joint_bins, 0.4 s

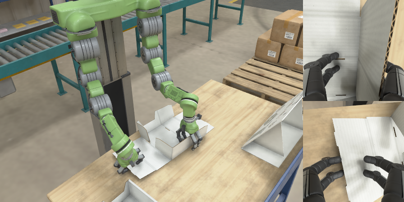R joints 16 -11 55 51 119 163 13, 404 -242 833, -32 29 -90, 19 95 24, 48, tips 18 -34 131, 18 30 131, -18 30 131, -18 -31 131. L joints -17 0 37 68 133 129 -29, 501 69 837, 3 0 -100, 100 1 3, 70, tips 18 43 145, 18 -43 145, -18 -43 145, -18 43 145. Torso joints 741. Base. Camera 1193 -727 1839, -64 52 -57, 66 75 -5

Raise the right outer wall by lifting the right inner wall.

116 121 148 107 117 122 93 63 128 130 127 128 128 128 128 128 128 128 129 127 128 128 128 128 128 128 128 145 128 128 128 128 128 128 128 128 128 128 128 128 128 128 128 128
